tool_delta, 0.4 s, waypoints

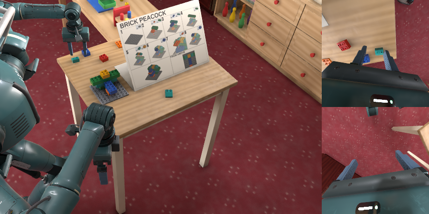R -114 864 564, 0 100 0, -6 0 100, 110. L -317 1004 1243, -1 100 -1, -99 -1 -12, 49. Base. Camera 1077, 4 74 68, 100 -6 0

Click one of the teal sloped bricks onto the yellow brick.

R500500500 L471522510500500460500 B500500500
